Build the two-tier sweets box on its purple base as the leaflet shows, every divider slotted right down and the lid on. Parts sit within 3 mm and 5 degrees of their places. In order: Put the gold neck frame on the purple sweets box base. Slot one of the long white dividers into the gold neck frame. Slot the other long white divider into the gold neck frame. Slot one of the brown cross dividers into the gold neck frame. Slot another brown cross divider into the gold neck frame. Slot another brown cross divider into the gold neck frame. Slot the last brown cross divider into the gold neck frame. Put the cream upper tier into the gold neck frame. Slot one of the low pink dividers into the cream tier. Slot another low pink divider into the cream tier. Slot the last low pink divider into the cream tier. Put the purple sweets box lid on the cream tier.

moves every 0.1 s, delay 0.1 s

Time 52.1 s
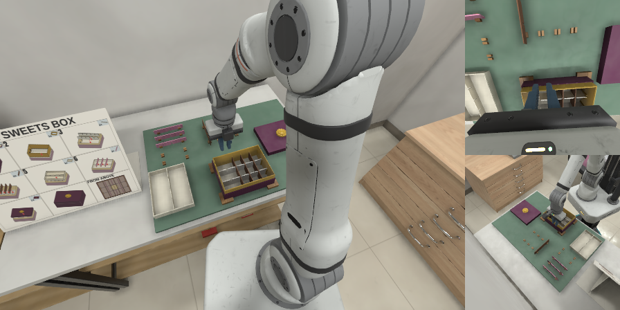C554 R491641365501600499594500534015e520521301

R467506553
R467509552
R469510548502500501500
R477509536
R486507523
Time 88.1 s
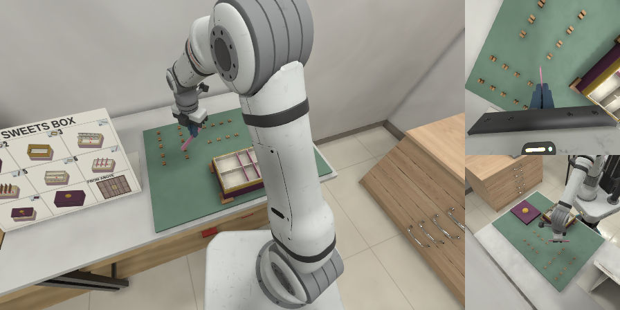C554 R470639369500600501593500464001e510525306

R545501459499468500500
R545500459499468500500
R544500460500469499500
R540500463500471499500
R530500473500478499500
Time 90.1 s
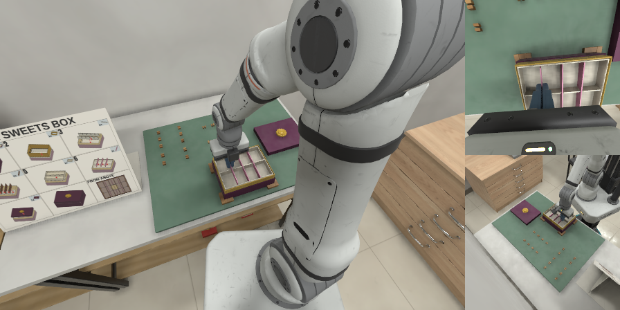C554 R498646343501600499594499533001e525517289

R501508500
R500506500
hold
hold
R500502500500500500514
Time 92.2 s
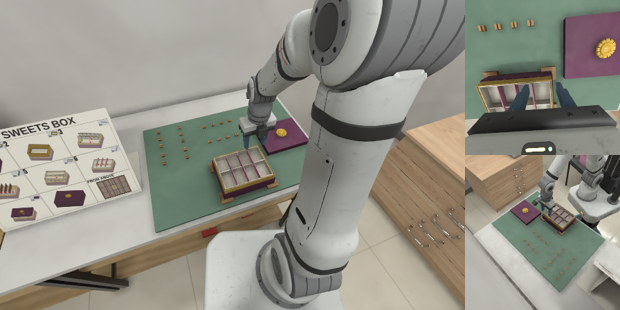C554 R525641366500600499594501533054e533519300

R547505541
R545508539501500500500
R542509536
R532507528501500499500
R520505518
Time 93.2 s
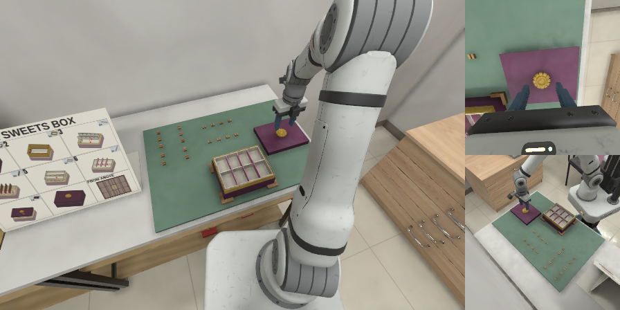C554 R552645390500600500594500533054e543528318

R499510499
R499516499
R499518500
R499516500
R500513500
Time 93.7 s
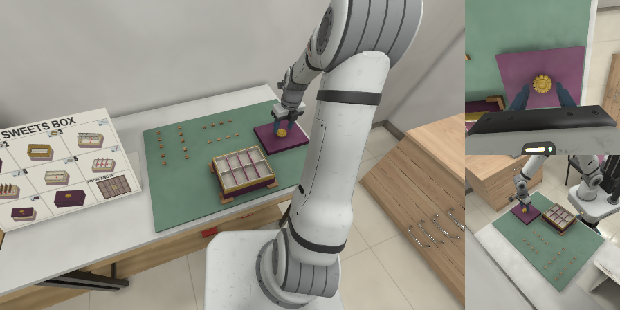C554 R551652389500600500594500533054e543531322

R500508500
R500504500
R500501500
hold
R500500500500500500460
R500500500500500500460
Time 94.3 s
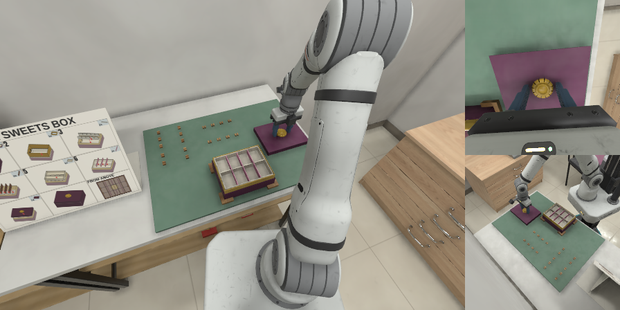C554 R551655389500600500594500533054e543532323

R500500500500500500460
R500500500500500500460
R500500500500500500460
R500500500500500500490
R500500500500500500490
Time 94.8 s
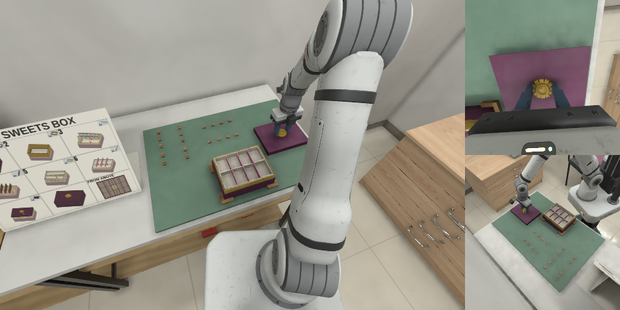C554 R551655389500600500594500533039e543532323

R500500500500500500490
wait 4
R500493500
R500484499
R499471498
R496462495
R487458486
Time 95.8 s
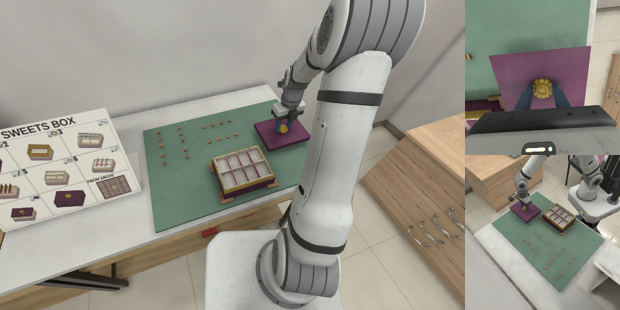C554 R550644389500600500594500533039e542527316

R478460475
R468471464
R463483458
R460493456
R460498455
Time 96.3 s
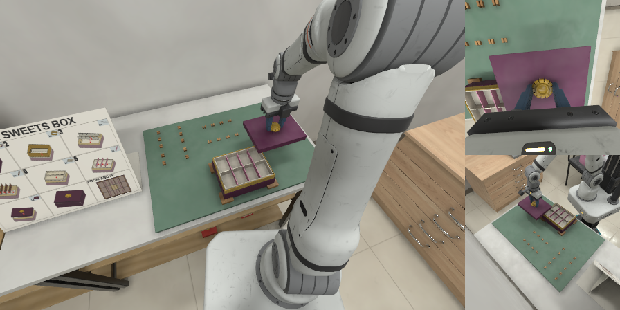C554 R534631370501600500594499533039e536518295

R460503455
R460505455
R462507456
R464508460
R473507470
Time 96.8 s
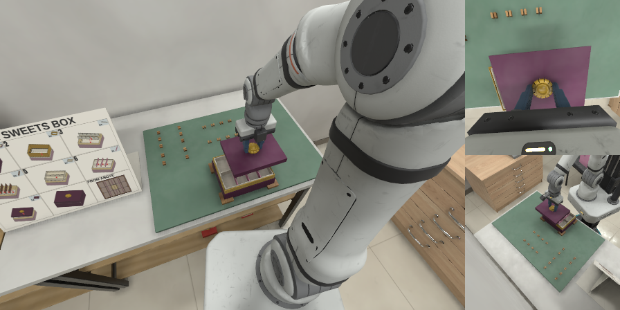C554 R514634348501600501594499533039e532514280

R482504481
R492502491
R497501497
hold
hold
R501503500
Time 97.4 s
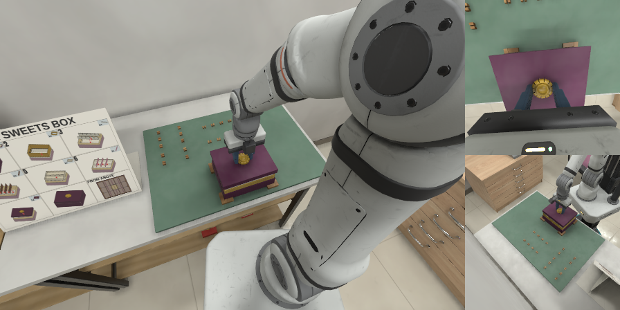C554 R509635342501600500594500533039e532514277

R502506500
R501507500
R500508500
R500509500
R500509500
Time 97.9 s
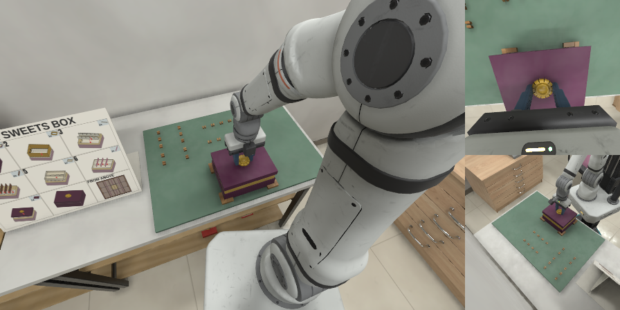C554 R510639342500600500594500533039e531514281

R500508499
R500507499
R500507500
R500506501
hold
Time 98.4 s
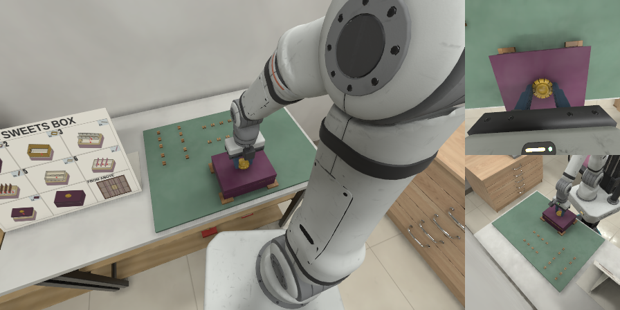C554 R510643342500600500594500533039e530515284

hold
R500501500500500500515
hold
hold
hold
hold
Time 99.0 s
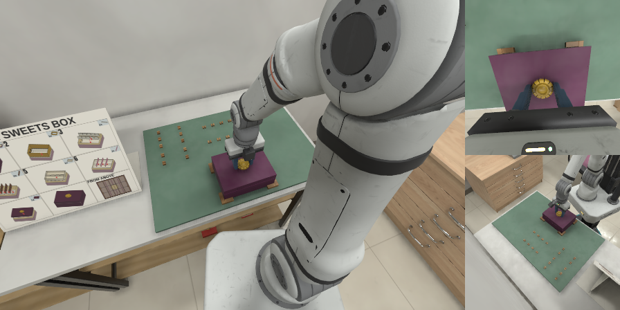C554 R510644342500600500594500533053e530515284

hold
R500498500
R500491500
R500482499500500500536
R500470499
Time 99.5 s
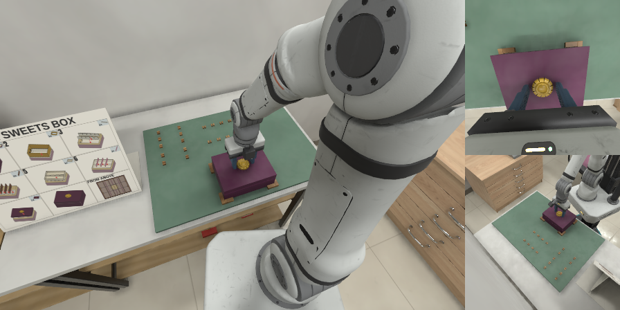C554 R510640342500600500594500533054e531514281

R500461499
R500455500
R500456500
R500466500
R500477500
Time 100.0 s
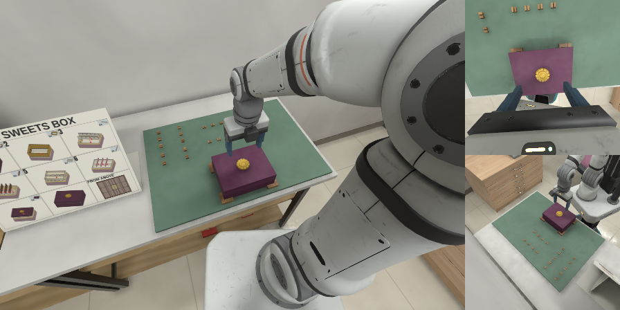C554 R510619342500600500594499533090e536513266

R500489500
R500496500
hold
hold
hold
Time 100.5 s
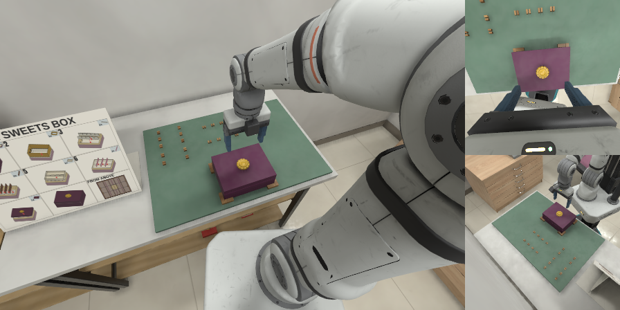C554 R510616342501600500594499533090e537513265

hold
hold
hold
hold
hold
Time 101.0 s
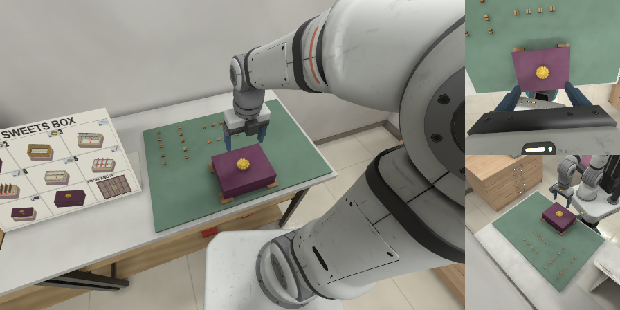C554 R510616342501600500594499533090e536513265

hold
hold
hold
hold
hold
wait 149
done
